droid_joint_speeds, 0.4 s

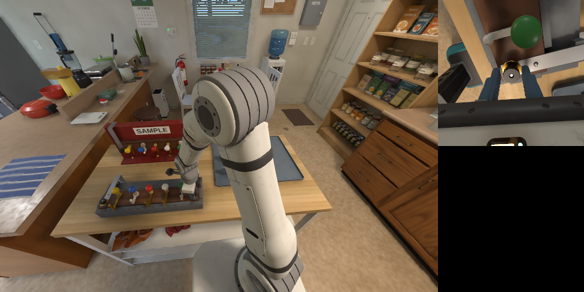R joints -35 20 131 0 29 -44, 375 218 97, 0 0 -100, 98 -21 0, 32. Torso joints 554. Base. Camera 6 140 731, 73 -9 -68, -12 -99 0

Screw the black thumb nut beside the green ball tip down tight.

[0.00, 0.00, 0.00, 0.00, 0.00, -2.22, 0.71, 0.000, 0.000, 0.000, 0.000]
